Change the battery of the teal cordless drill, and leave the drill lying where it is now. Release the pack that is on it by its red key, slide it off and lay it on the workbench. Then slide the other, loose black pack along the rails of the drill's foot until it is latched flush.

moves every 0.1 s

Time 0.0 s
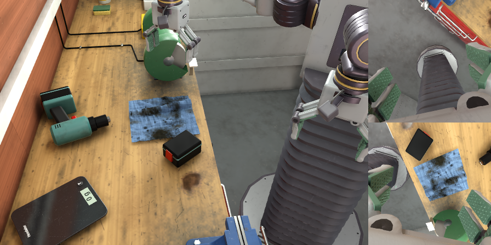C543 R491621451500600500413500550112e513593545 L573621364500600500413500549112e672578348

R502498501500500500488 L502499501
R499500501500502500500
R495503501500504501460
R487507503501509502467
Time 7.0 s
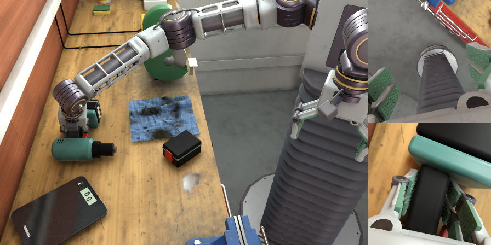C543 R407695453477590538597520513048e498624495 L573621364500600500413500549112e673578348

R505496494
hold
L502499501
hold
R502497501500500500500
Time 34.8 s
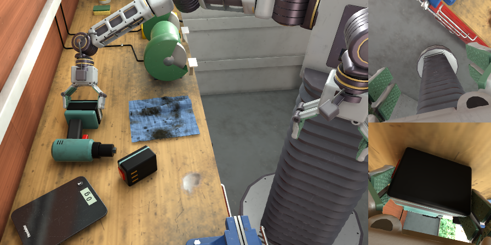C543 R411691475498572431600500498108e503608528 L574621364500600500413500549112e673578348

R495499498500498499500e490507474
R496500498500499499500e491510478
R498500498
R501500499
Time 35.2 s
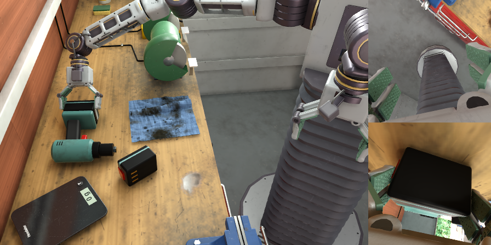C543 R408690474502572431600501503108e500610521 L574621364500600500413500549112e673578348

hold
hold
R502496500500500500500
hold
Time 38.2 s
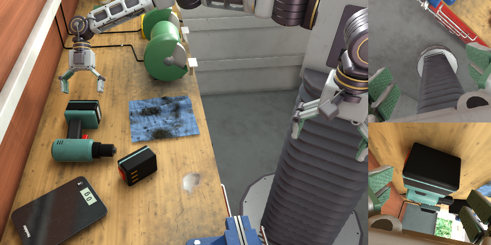C543 R410678483500573432600501501112e506607534 L574621364500600500413500549112e673578348

R504486487513499503500
R504492480515499505500
R504494478516500506500
R504497477519500506500
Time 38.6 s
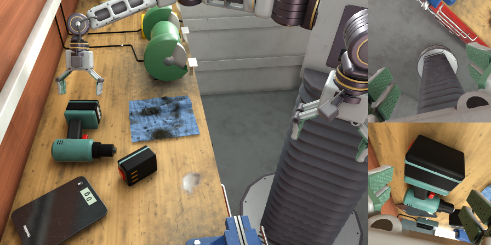C543 R411676476496585448600506502112e508605537 L573621363500600500413500549112e673578348

R504500475522499507500
R504501473523499507467
R504501472523499507500
R505501472524499507460
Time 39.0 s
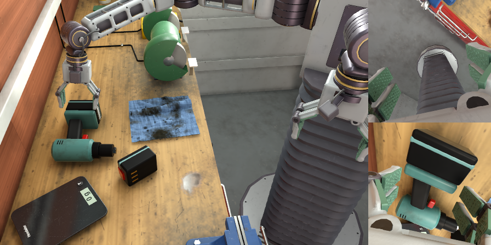C543 R412677463487598483599515508085e504605530 L574621364500600500413500549112e673578348

R505501470527499507467e484508457 Le496500501
R505501467529499508500
R505503466531500508500
R506502466527499507500
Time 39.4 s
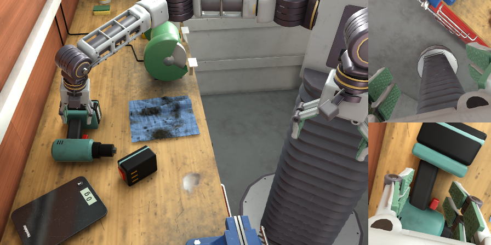C543 R413678449477595521597520516062e498608511 L574621364500600500413500549112e673578348

R504499480518500505500
R503498489511500503500
R502497496506500502500
hold
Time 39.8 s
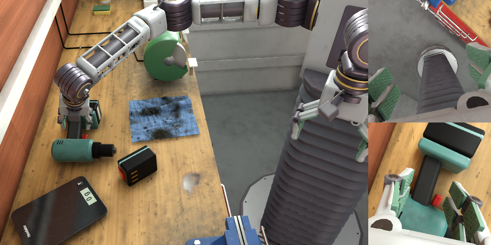C543 R413677444473590536596521519062e496610499 L574621364500600500413500549112e673578348

R502498501
hold
hold
hold
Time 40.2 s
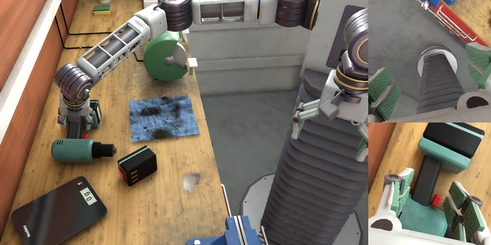C543 R413678444473590535596521519062e496610498 L574621364500600500413500549112e673578348

hold
hold
hold
R499500504500501500500
R496504506500502500500
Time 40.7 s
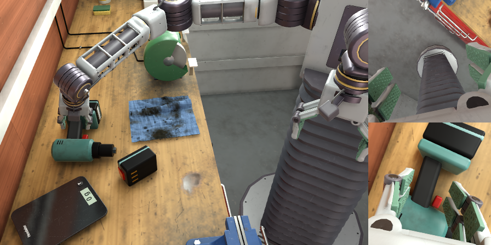C543 R413678445474590536596521518062e496610498 L574621364500600500413500549112e673578348

R494509508500502500500
R494513509500502500500
R495516509
R496517508
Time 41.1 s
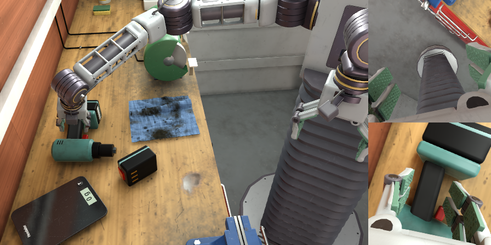C543 R410684448475590536597521516062e496612496 L573621364500600500413500549112e673578348

R497517508
R497516508499500500500
R497514507
R498512507
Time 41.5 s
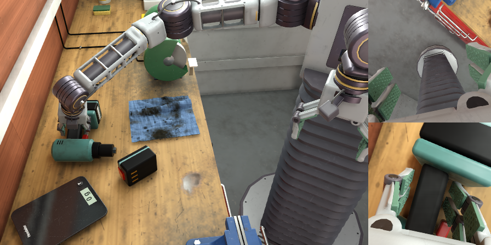C543 R407693452475590536597520516062e496614495 L574621364500600500413500549112e673578348

R499508505
R500506504
hold
hold
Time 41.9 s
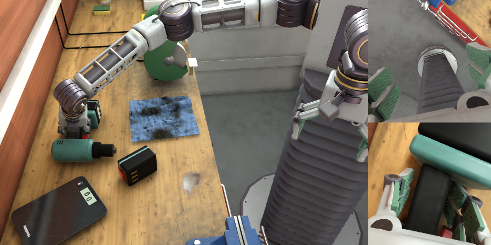C543 R407695452475590536597520516062e496616494 L574621363500600500413500549112e673578348

hold
R501498503500500501460
R501498503500500501460
R501498502500500500460
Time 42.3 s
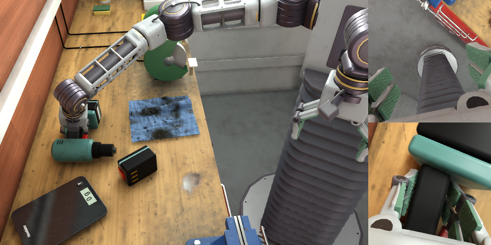C543 R407695453475590536597521515048e496616495 L574621364500600500413500549112e673578348

R500498502500500500460
R500498502500500500490
R500498502500500500490
R499498503500499500490
R497498506500497500500
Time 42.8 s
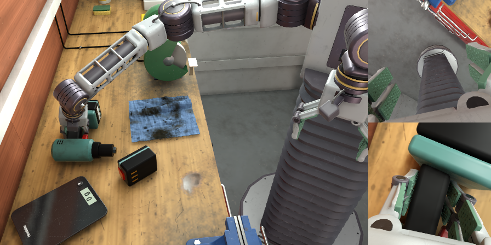C543 R407695453475590536597521515048e496616494 L574621364500600500413500549112e673578348

R492497510500494500500
R488497515500491501500
R484497519500488501500
R481497522500486501500
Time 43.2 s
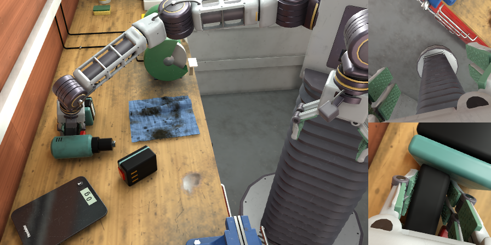C543 R402695457471590532594520527048e496615497 L574621363500600500413500549112e673578348

R479497524500485501500
R478497525500483501500
R478497524500484501500
R481497522499487501500
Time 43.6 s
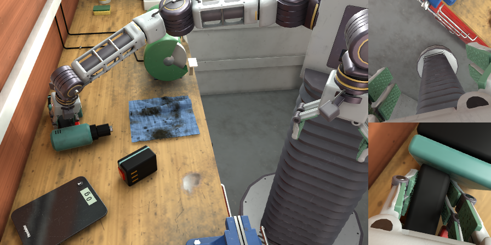C543 R394695464465590526587520546048e497615501 L574621364500600500413500549112e673578348

R486498517499490501500
R490498513499493501500
R494498509499495502500
hold
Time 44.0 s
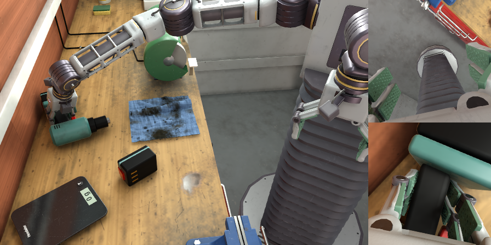C543 R389695470463590522580520556048e497616502 L574621364500600500413500549112e673578348

hold
hold
R502498501500500500500
hold
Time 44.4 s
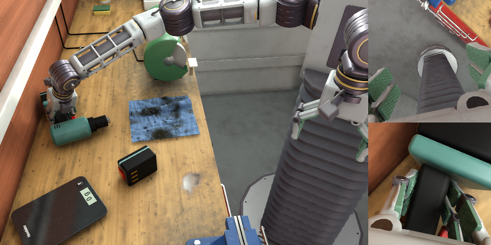C543 R388695470463590522580519556048e497616502 L574621364500600500413500549112e673578348

hold
hold
R502497500
L502499501
hold
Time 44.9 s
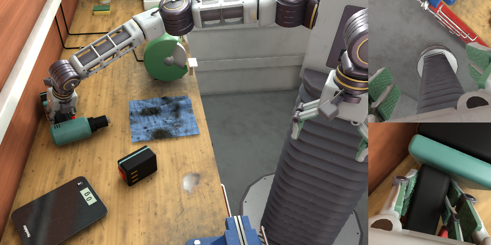C543 R388695470463590522580519556048e497615502 L574621364500600500413500549112e673578348

hold
R502497500500500500514
hold
hold
